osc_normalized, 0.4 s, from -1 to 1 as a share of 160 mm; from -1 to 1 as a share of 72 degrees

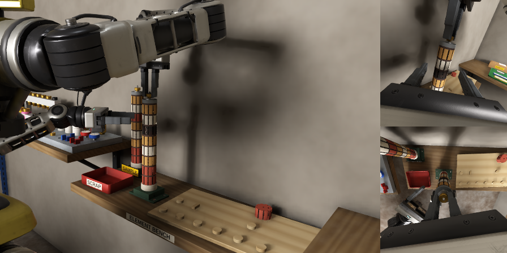R 464 -49 338, 0 0 -100, 10 -100 0, 21. L 428 4 258, 54 -84 0, -84 -54 0, 76. Base. Camera -305 -626 442, 85 48 -21, 50 -87 3

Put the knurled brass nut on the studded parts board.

[0.002, -0.004, 0.013, 0.001, 0.000, 0.275, 1.00, 0.000, 0.000, 0.000, 0.000, 0.000, 0.000, -0.38, 0.000, 0.000, 0.000]
